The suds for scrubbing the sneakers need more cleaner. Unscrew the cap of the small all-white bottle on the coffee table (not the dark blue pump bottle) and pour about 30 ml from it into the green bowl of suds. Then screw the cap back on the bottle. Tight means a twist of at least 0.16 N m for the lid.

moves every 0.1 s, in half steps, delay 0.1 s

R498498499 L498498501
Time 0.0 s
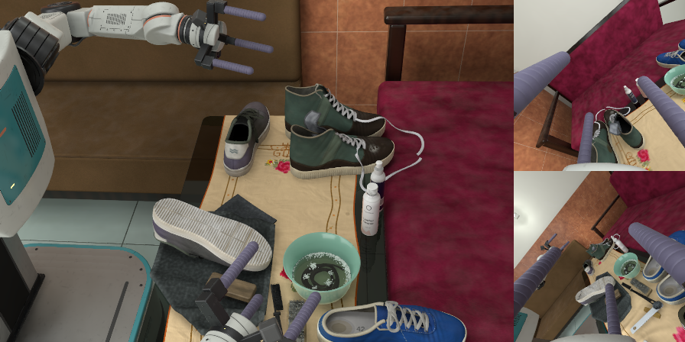C542 R493682393550507586587497450116e378625334 L491671542592507461461539417116e354690623

Le501492502
Le502480507
Le502472509
Le502472509
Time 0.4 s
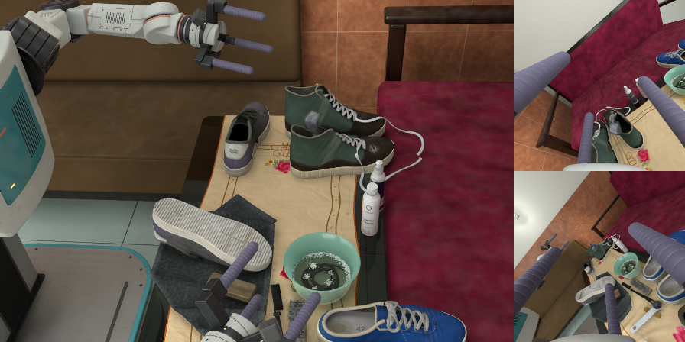C542 R493682393550507586587497450116e378625334 L490671542592507461461539417116e354688623

Le502472509
R498498501 Le502476507
Le502476507
Le502474507
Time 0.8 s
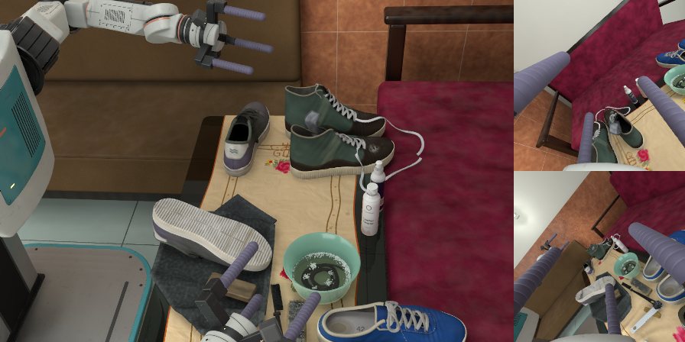C542 R493682393550507586587497450116e378625334 L491671542592507461461539417116e354681625

Le502474507
Le505478504
Le503478505
Le503476505
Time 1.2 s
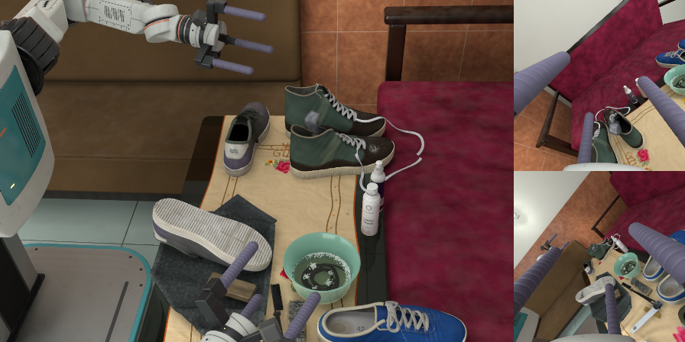C542 R493682393550507586587497450116e378625334 L491671542592507461461539417116e354677626

hold
Le506482502
Le505474504
hold
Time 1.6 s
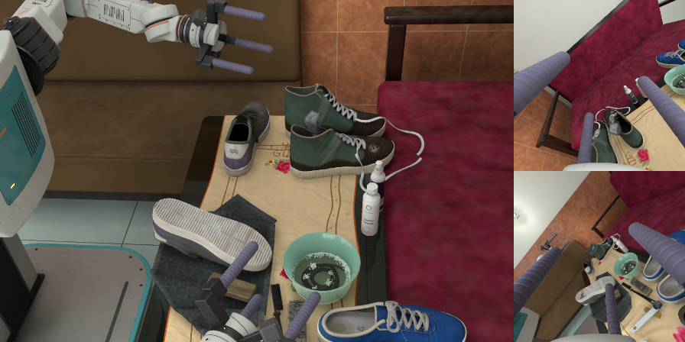C542 R493682393550507586587497450116e378625334 L491671542592507461461539417116e354673627

Le503480503
hold
Le506478502
hold
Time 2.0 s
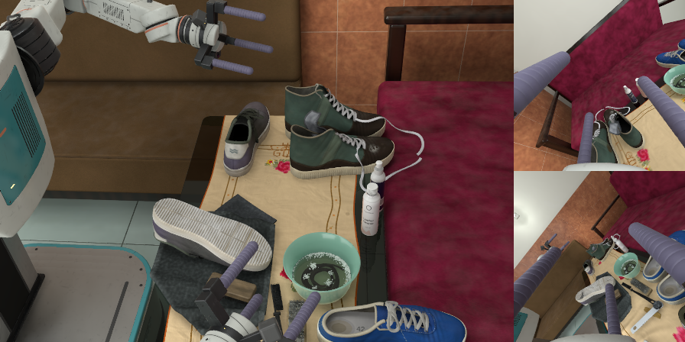C542 R493682393550507586587497450116e377625334 L490671542592507461461539417116e354668628

L498500499500500500462e506480502
R499498502 L501500498498500499500
R499498504498500499500 L502504494497500503500
R497500510494500498500 L508510488492498506500
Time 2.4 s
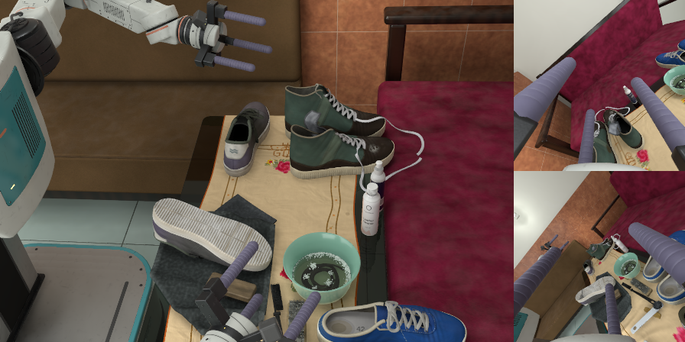C542 R493682393550507586587497450116e378626334 L491671542592507460461538416083e355665628

R494502515490502499500 L512520481489496509500
R494504521488502499500 L519528472484496512500
R493504525486502498500 L522536467479496517500
R493506531482502499500 L526544460475494520500
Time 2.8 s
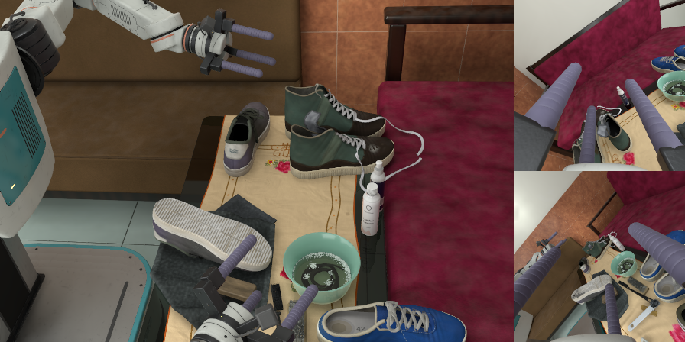C542 R492683398551514585586491450116e377621335 L495678536592512462460523411078e366664628

R491506537478502498500 L529548456475492522500
R488508540475502499500 L531550457473492521500
R488508540475502499500 L529552456473492521500
R488508540473500499500 L529554456473490521500
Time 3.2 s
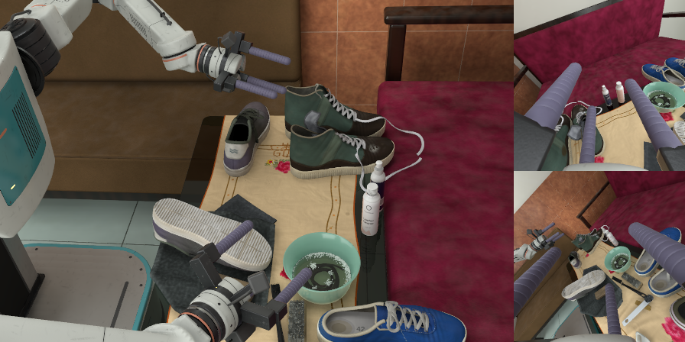C542 R491685405553527581585482450116e376615338 L501688527591518464463501407078e381661627

R490508541473500499500 L531552457473490521500
R490508541475500499500 L533552459473490521500
R488508540475500499500 L530554461473488521500
R488506540475498499500 L530554461473488521500
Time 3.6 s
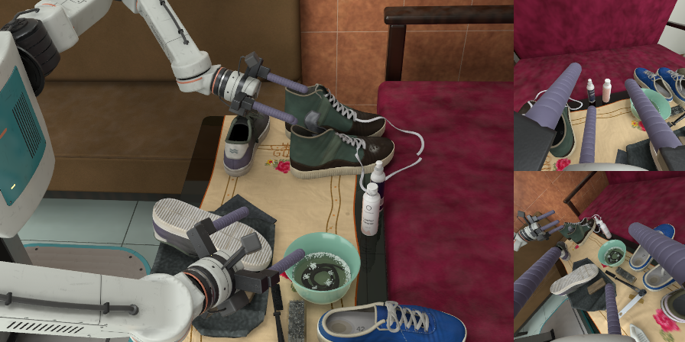C542 R489687414553541574585472455116e377606345 L509700518591526466472476407078e400658621

R488508540475498501500 L530554461473488521500
R488508540475498501500 L531556463475488522500
R488506540475498501500 L531558465475486520500
R486508540475496501500 L530558467474486519500
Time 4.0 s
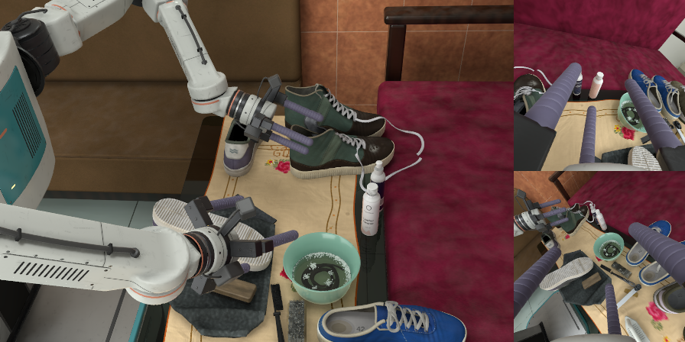C542 R487689423552555565585464462116e379596354 L516713509589534469487454412078e416659613

R486508540475496501500 L530558469474484519500
R488506540475496501500 L532558470474484519500
R488506540475496501500 L531560472474484517500
R489508538475496501500 L529560477476484518500
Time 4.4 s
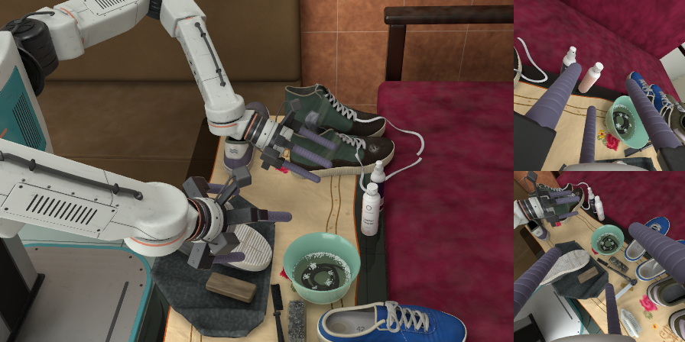C542 R484691433549569553587458474116e382583373 L525729502587542472508434425078e430665601

R489506536477496502500 L527560479476484518500
R489506532480496503500 L524552482479486515500e522542467
R490504528482496503500 L520546487484488512500e514544475
R491502522485496502500 L517538492490492507500
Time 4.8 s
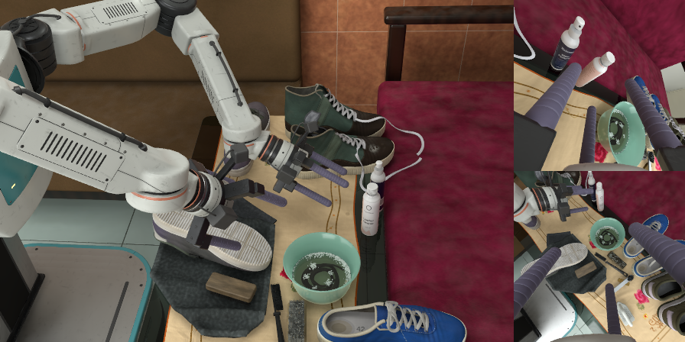C542 R482693441546577543588456483116e384576392 L531741498584548475524425438078e434674594

R493502519489496503500 L512528493
R494502513493498502500 L510516495
R496500507496498501500 L505510497
L501504498
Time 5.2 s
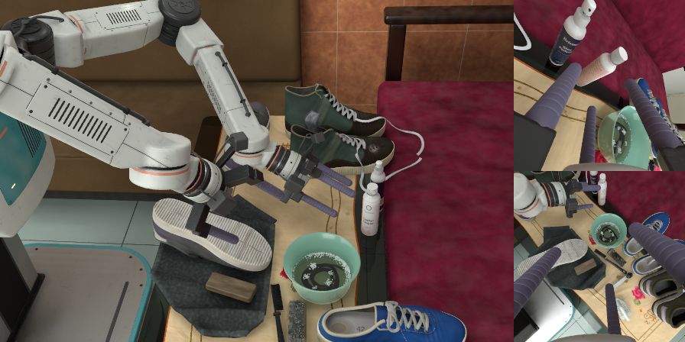C542 R481694444545581539589457488116e384574401 L533746497584548475526424440078e436676592

hold
hold
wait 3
R496496499 L498496499
L498494499
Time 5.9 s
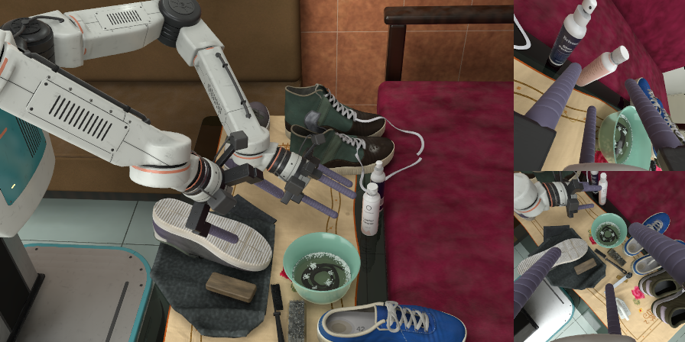C542 R481694444544581539589457488116e384574402 L533747497584548475525424440078e436677592

hold
hold
L509506496
L521516493
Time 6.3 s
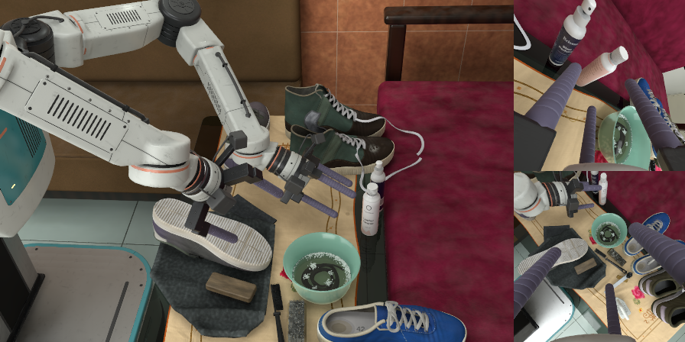C542 R481693444544581539589457488116e383574402 L534747497584548475525424440078e436677591

L535526487499498502500
L548534485
L553536484
L550534485
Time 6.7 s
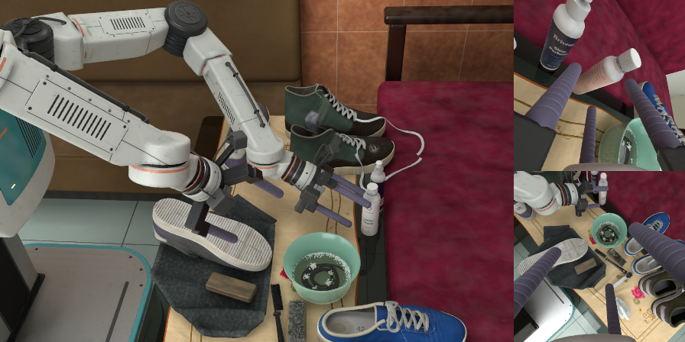C542 R481693444544581539589457488116e383574402 L543753494584549475527424440078e440680585

L541526487
L534518489
L523510492
L512506495
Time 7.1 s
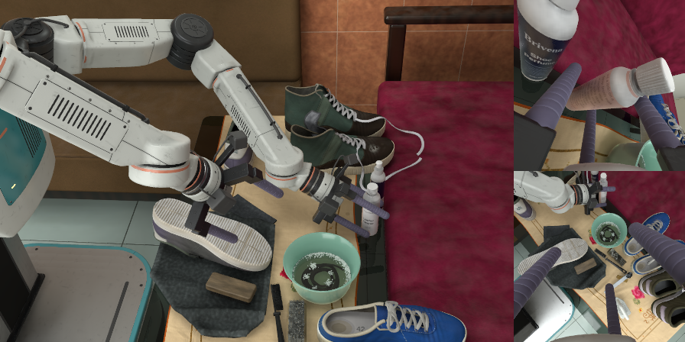C542 R481693444544581539589457488116e383573402 L552759491584549475527424440078e443684577

hold
L500498500
L500498500500500500467
hold
hold
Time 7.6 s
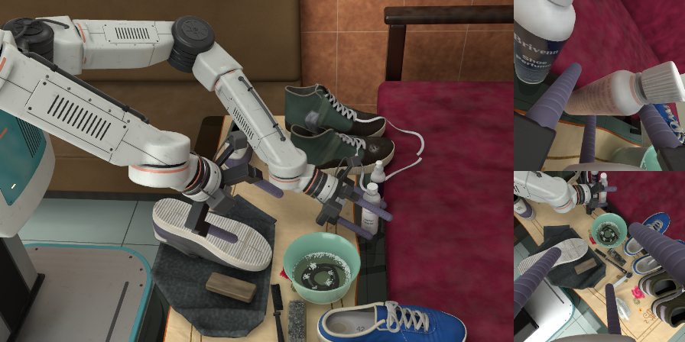C542 R481693444544581539589457488116e383574402 L553760491584549475527424440078e444685575

hold
L498496499
hold
L498496499
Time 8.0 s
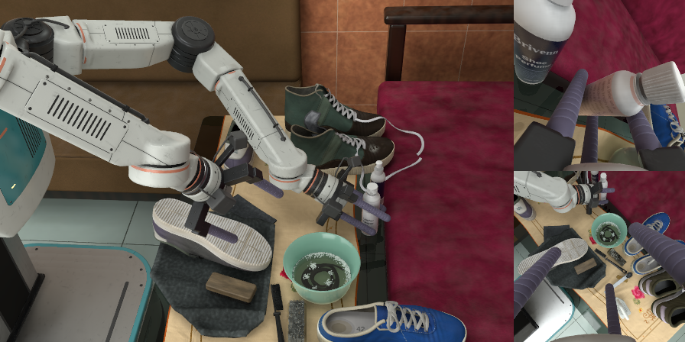C542 R481693444544581539589457488116e383574402 L553760491584549475527424440054e444685575

hold
hold
hold
Re508504488
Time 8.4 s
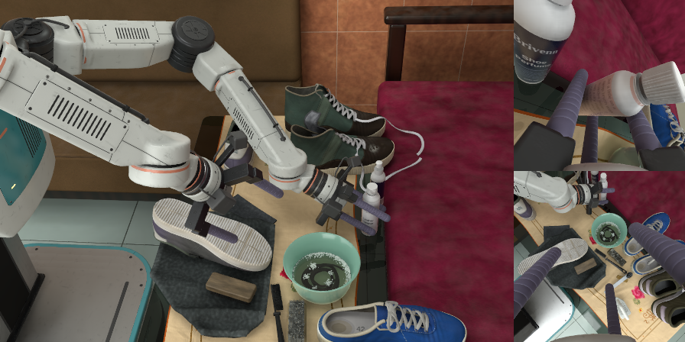C542 R481693444544581539589457488116e383574402 L553760491584549475527424440054e444685575

Re509506476
Re510508474
Re509508476
Re509508476
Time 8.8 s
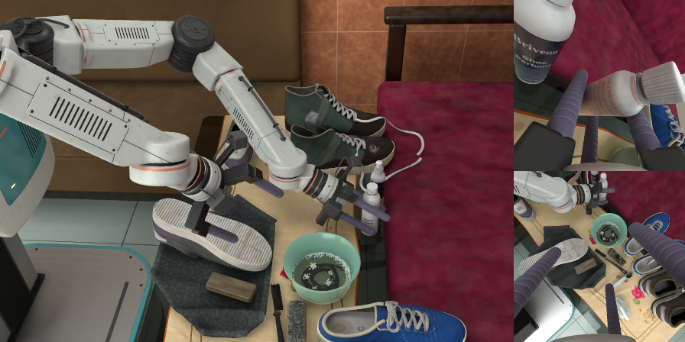C542 R481693444544581539589457488116e384574398 L553760491584549475527424440054e444685575

Re509510478
Re506510479
Re507508481
Re507508481
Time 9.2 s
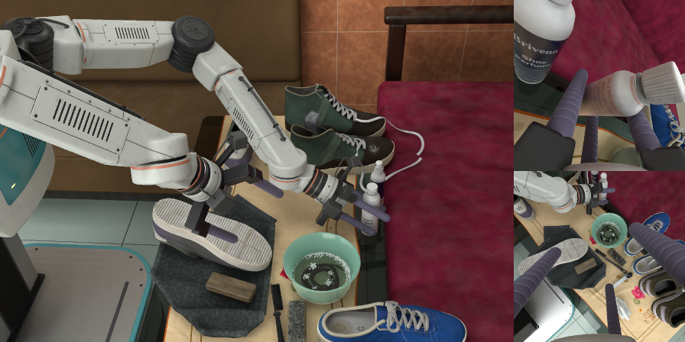C542 R481693444544581539589457488116e384576393 L553760491584549475527424440054e444685575

Re507510481
Re507510483
Re507508483
Re509508484
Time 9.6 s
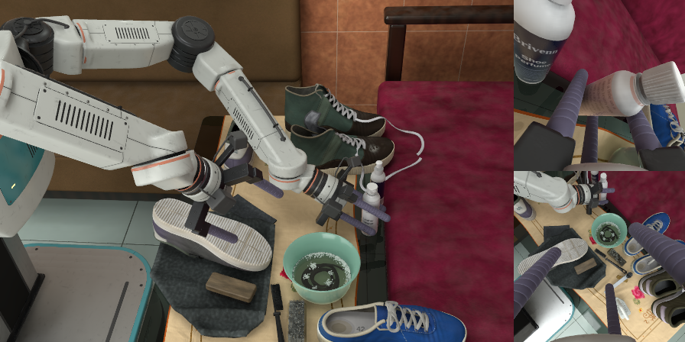C542 R481693444544581539589457488116e385577389 L553760491584549475527424440054e444685575

Re509510484
Re507510483
Re507510483
Re507510483
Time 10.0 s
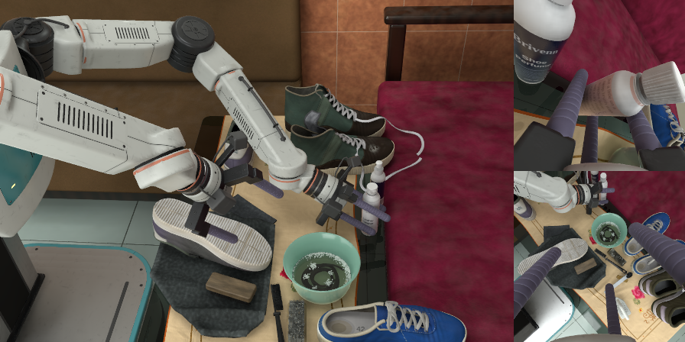C542 R481693444544581539589457488116e385579385 L553760491584549475527424440054e444685575

Re507510481
Re509512482
R499498502500500500460e508510486 L498496499
R501498502498500501460e509506496 L498488499
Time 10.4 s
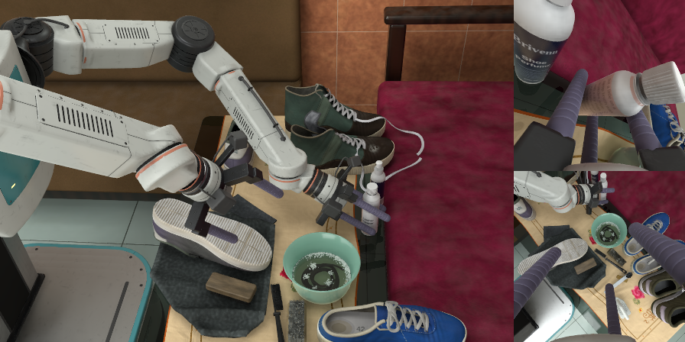C542 R481693444544581539589457488116e385580381 L553760491584549475527424440054e444685575

R503496503497500503460 L498476499
R510492509494500505460 L496458499500502500500
R515490515491500508464 L491440495
R520488518488500513500 L483422487500502500500
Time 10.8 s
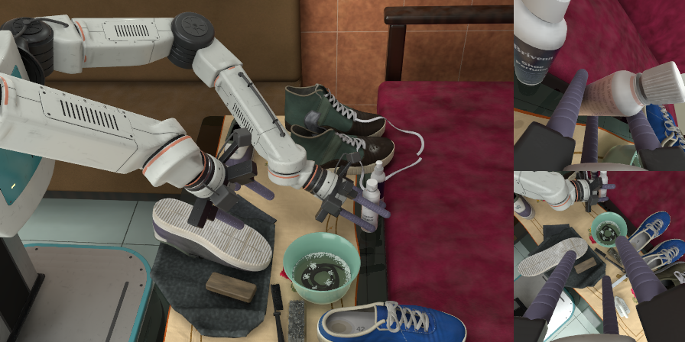C542 R483693445542583537590459489059e387580383 L552755490584549475526424440054e444682577

R523486521487500515500 L473412478500504500500
R524486524487500515500 L458414467
R526486524487500515500 L442422454500504500500
R527488522487500517500 L431438445
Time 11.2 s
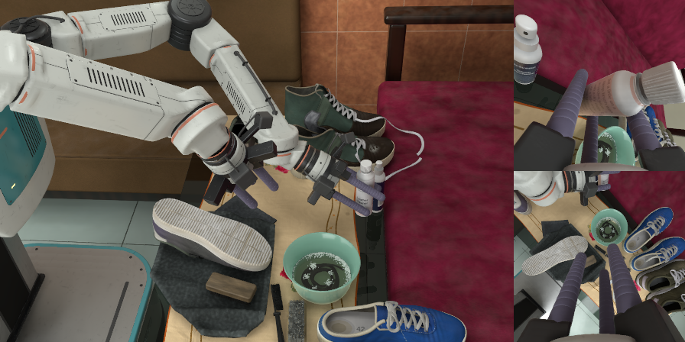C542 R488690449533590528594468493040e393579394 L546738486583549473525424440054e444672581

R527490522485500516500 L422454440502504501500
R528492525485500515500 L417472434
R528494525485500515500 L416484432500502500500
R526500524487500517500 L418494432500504500500
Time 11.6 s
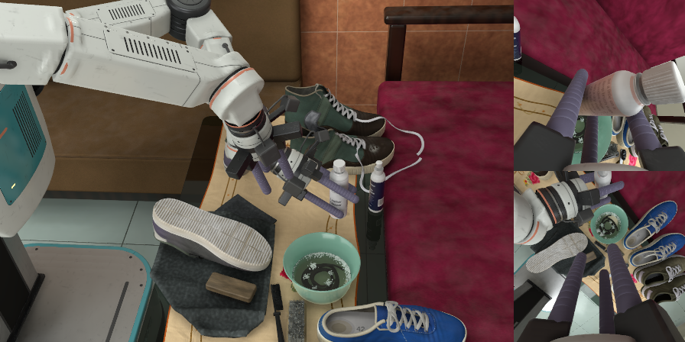C542 R494688455521596518598479496040e401582407 L530727473582549471524425439054e445666580

R526506524487500515500 L422502440500504500500
R524516519485500515500 L433506449
R516522515487500515500 L449506460500502500500
R510524509490500512500 L468502474
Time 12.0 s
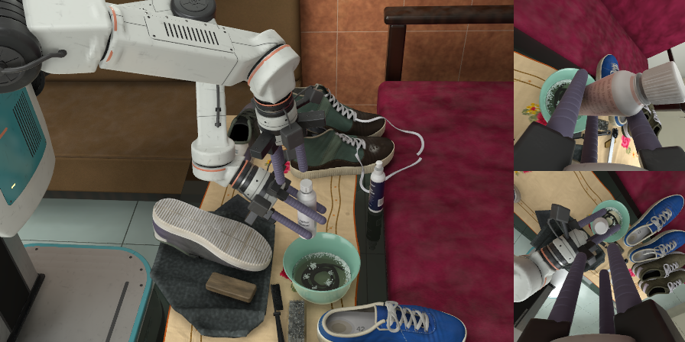C542 R500690460508599507600492497040e411589419 L513728460582549469522424438054e449667573

R503522503491500508500 L480500484
R498516499494500505500 L490498493
R496508499497500503500
R499502498
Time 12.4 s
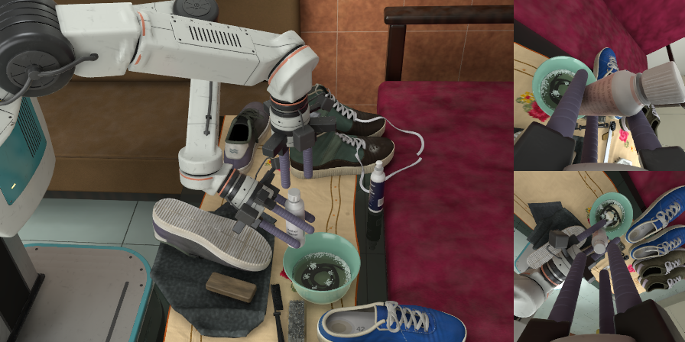C542 R502695462501600501600499498040e417595424 L508728456581549469522424438054e450667570

R499500498e510508495
Re508508494
hold
R498500499
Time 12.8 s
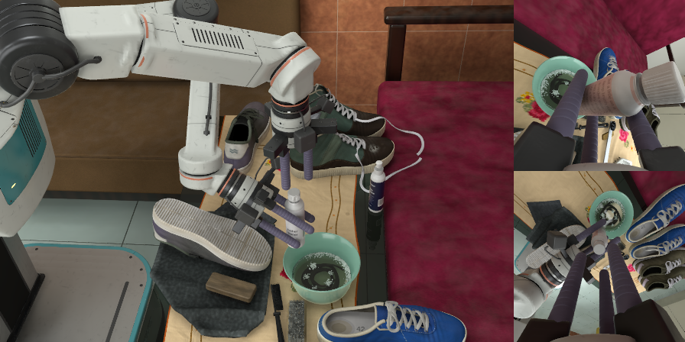C542 R502696461500600500600500498040e418596424 L508728456581549469522424438054e450667570

R498514499
R496530499
R496544499498502499500
R498548499
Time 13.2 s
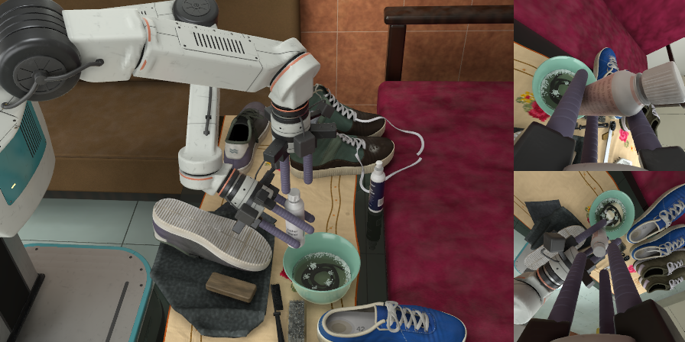C542 R502700462500600500600500498040e419597424 L508728456581549469522424438054e450667570

R498538499
R498522499
R498508499
R498502499
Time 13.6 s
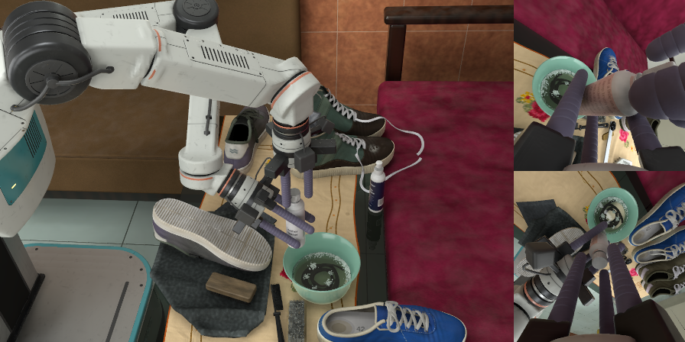C542 R502708461500600499600500497040e421600426 L509728456581549469522424438054e450667570

R498498499500500500474
hold
hold
hold
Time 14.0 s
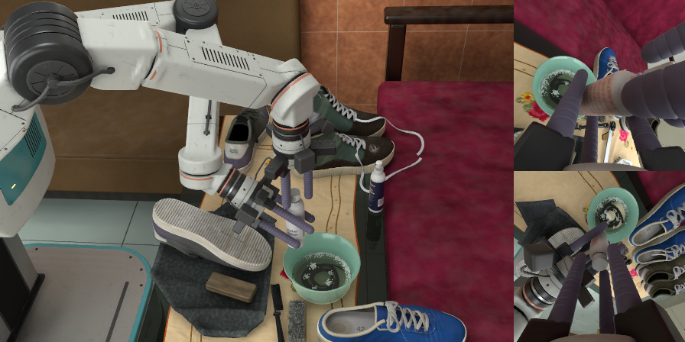C542 R502708462500600499600500497039e421600426 L508728456581549469522424438054e450667570

hold
hold
hold
hold
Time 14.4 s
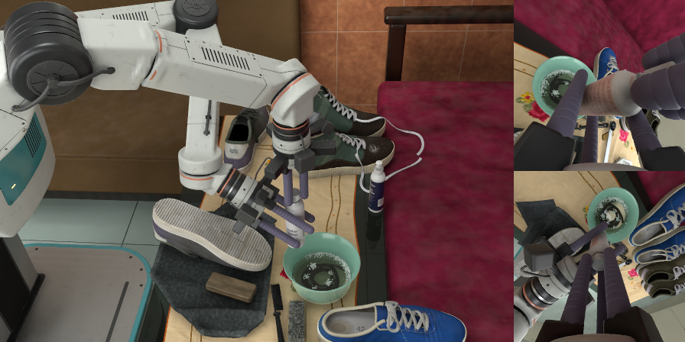C542 R502708462500600499600500497023e421600426 L508728456581549469522424438054e450667570

R498498499500486500500
R498498499500468500500e512510479
R499498498500442500500
R499498498502418501500
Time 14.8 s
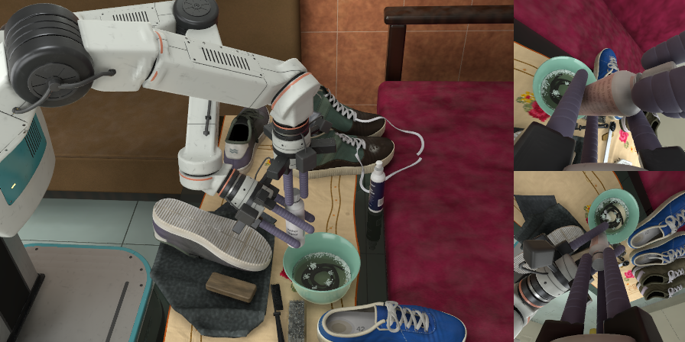C542 R502708462500600499600500508023e422600425 L509728457582549469522424439054e450667569

R498498499502404501500e520524452
R498498499500400500500
R498498499502398501500
R498498501502398501500e521534450 L498498499501502498500
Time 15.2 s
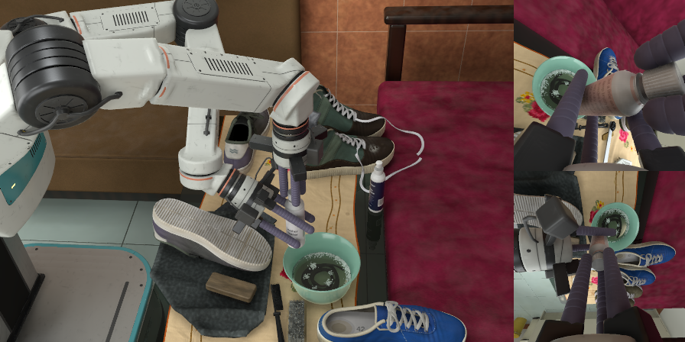C542 R502708461500600499572501570022e425603415 L508728456581549469522424439054e450667570

R498498499502402501500
R498498499502404501500
R498496499502404501500e519538462
R498496501502404501500 L498498499500500500500
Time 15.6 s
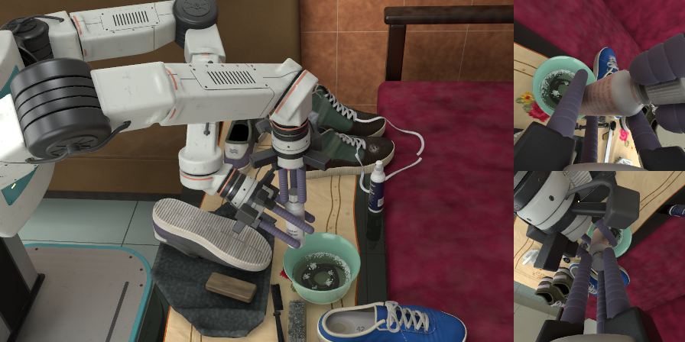C542 R502708461501600499494501600022e429611404 L508728456581549468521424438054e450667570

R498498499502404501500e518542468 L499498498
R498498501502404501500
R498498501502406501500e518544474
R498496501500406500500
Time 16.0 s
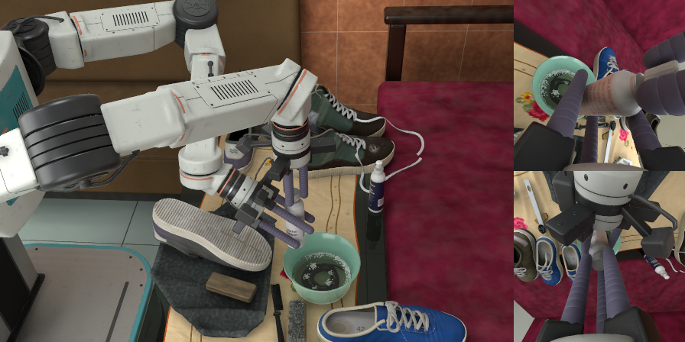C542 R502708461500600500435500576022e431617398 L508729456581549468522424438054e450668570

R498498501502408501500e514542479
R498498501501408502500
R498498501499408502500e513544485
R498498501500408500500
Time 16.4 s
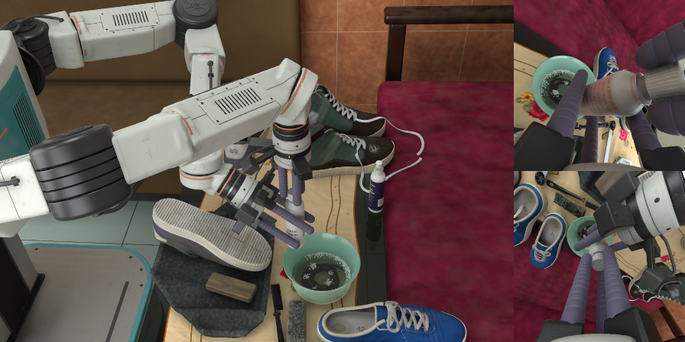C542 R502708461500600500401500516022e433624393 L508728456581549468522424438054e450667570

R496498501502408501500
R496498501502408501500e512544489
R498498501500408500500
R498498501499410502500
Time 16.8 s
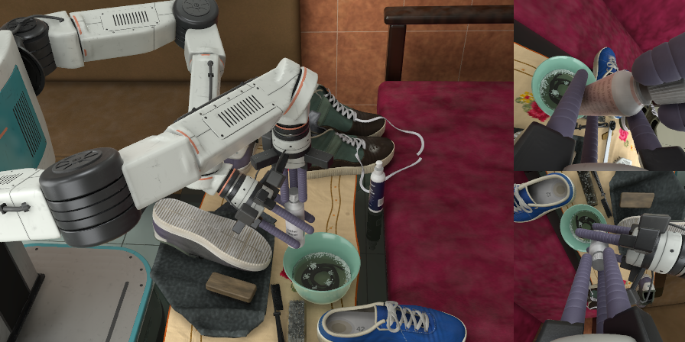C542 R502708461500600500415500447022e435633390 L508728456581549468521424438054e450667570

R498498501499412502500e509538498
R496498501502426501500
R498498499502446501500
R498498499500470500500
